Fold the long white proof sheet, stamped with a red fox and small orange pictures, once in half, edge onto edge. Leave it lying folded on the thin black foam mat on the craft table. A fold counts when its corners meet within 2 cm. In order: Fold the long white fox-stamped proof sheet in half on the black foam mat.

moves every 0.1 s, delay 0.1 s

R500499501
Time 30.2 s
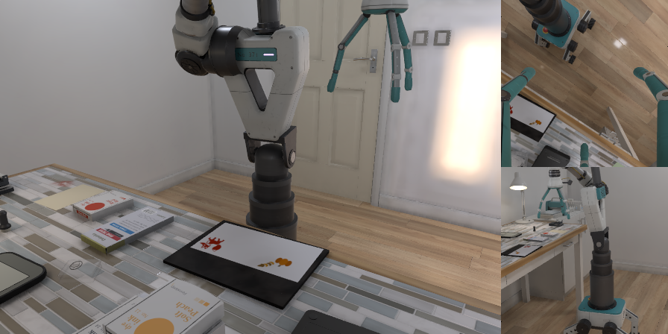C518 R563523447500600500588500453175t500404700i583548700m417548700e475443461

B499504500
B497515500
B494530500
B491545500
B488556500
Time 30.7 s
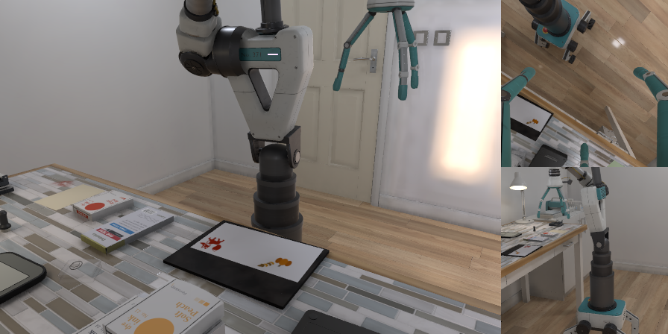C518 R571523444501600500588499453175t500404700i583548700m417548700e486443458

B487561500
B487561501
B488556501
B490548500
B492537500
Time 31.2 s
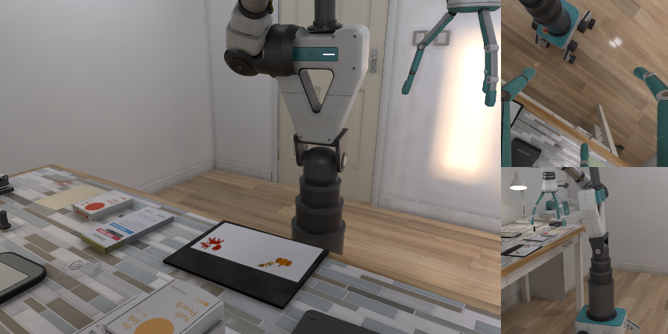C518 R601524435499600500588501453175t500404700i583548700m417548700e511443451

B495523500
hold
hold
hold
hold
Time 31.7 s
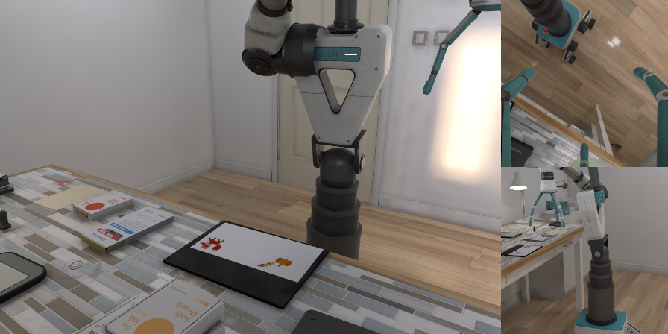C518 R608523433500600500588500453175t500404700i583548700m417548700e518442448

hold
hold
hold
hold
hold
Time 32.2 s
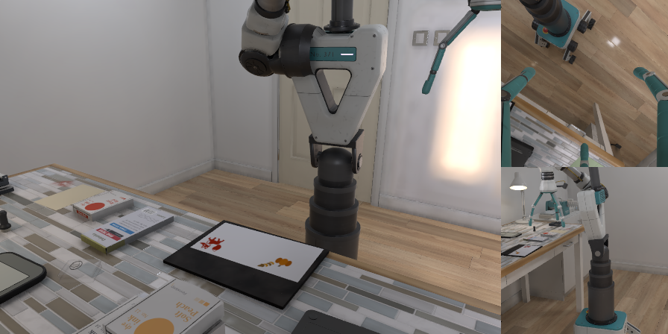C518 R608523433500600500588500453175t500404700i583548700m417548700e520443448

hold
R492500498500503500500t500504500i497498500m503498500
R484500494499505500500t500509500i492495500m508495500
R474501490499508500500t500512500i490494500m510494500
R468501487499510500500t500511500i490495500m510495500
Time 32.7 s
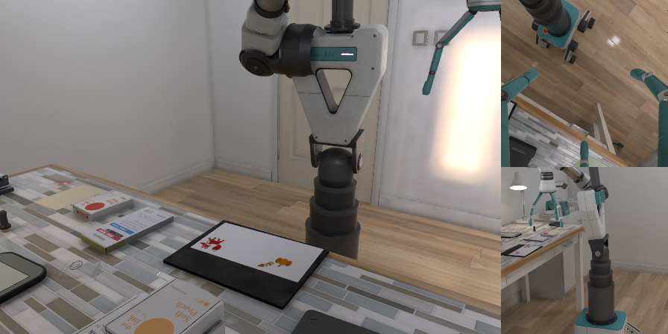C518 R606524432500600500587500450164t500411700i577544700m423544700e519443447

R463502486499512500500t500511500i490495500m510495500
R460502484498513499500t500511500i490495500m509495500e463494504
R457503483498514499500t500511500i491494500m509494500
R454503482498515499500t500511500i491494500m509494500
R451504481498516500500t500511500i491494500m510494500
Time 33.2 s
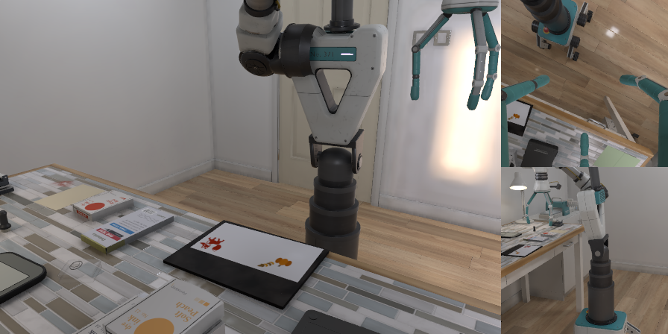C518 R591525425501600498577498437128t500430700i561535700m439535700e506441448

R448504479498517500500t500511500i490495500m510495500e458498508
R446505478498518500500t500511500i490495500m510495500e458498510
R445505477498519500500t500511500i490494500m510494500e458498512
R443506476498519500500t500511500i490494500m510494500e458500512
R442507475498520500500t500512500i490494500m510494500
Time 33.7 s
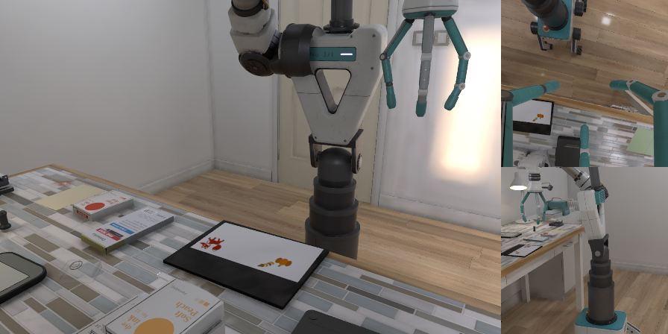C518 R568527415501600495558495419087t500451700i544525700m457525700e486440452

R440508475497520500500t500512500i490494500m510494500
R440509475497521500500t500512500i490494500m510494500
R439511474497521500500t500512500i489494500m511494500e462506514
R439512474498521500500t500513500i489494500m511494500e464506514
R439514473498521500500t500506500i491495500m509495500e466508513
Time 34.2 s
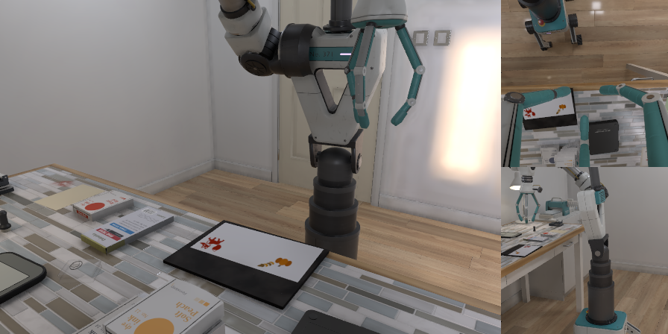C518 R547530406500600492537492407052t500469700i529517700m471517700e473441456

R439515474497521500500t500504500e468509512
R440518474497521500500t500505499i495497499m505497499e470511510
R442521474497521500500t500502500i499499500m501499500e472512509
R444524475497520500500e476513506
R446527476497520500500t500498500e477515504
